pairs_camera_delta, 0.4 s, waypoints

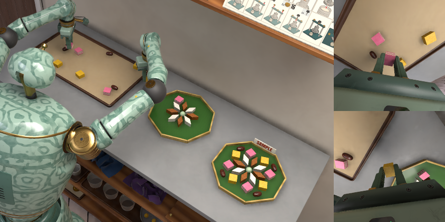R -85 -152 1854, -8 67 74, 96 -15 24, 26. L -473 -326 1969, -9 67 74, -6 74 -67, 25. Base. Camera 1377, 8 -66 -74

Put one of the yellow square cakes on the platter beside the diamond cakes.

R: position x=+87 y=+73 z=-57 rotation rx=-0.9 ry=+5.6 rz=+6.2 grip=-2 | L: position x=-47 y=-43 z=+33 rotation rx=+0.7 ry=-1.9 rz=-2.3 grip=-2 | base forward=+0 left=+0 turn_left=+0.0
